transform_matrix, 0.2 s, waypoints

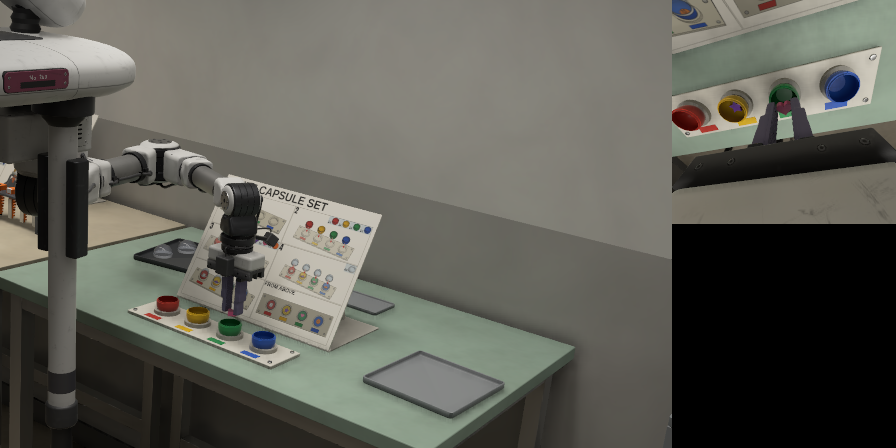R 443 -299 930, 0 0 -100, -11 -99 0, 20. Base. Camera -1082 -1282 1610, 86 44 -26, 47 -88 10
matrix: 0.994 -0.111 0.001 0.443 -0.111 -0.994 0.002 -0.299 0.001 -0.002 -1.000 0.930; gripper: 0.020
base: 0.000 0.000 0.000

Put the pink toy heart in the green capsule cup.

matrix: 0.994 -0.111 0.001 0.443 -0.111 -0.994 0.002 -0.299 0.001 -0.002 -1.000 0.923; gripper: 0.016
